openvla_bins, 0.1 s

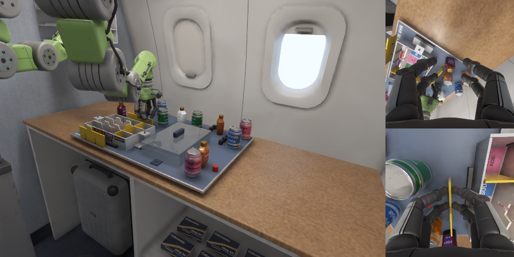R -216 -50 1050, -5 92 38, -53 30 -79, 4, tips 18 -9 146, 18 10 146, -18 11 146, -18 -8 146. L -449 -235 1073, 12 92 38, -4 -38 92, 49, tips 18 33 146, 18 -33 147, -18 -33 146, -18 33 146. Base. Camera 435, 5 -92 -38

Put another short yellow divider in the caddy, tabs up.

128 128 128 128 128 128 0 128 129 128 128 126 128 128 127 128 128 125 128 128 128 128 128 128 128 101 128 128 128 128 128 128 128 128 128 128 128 128 128 128 128
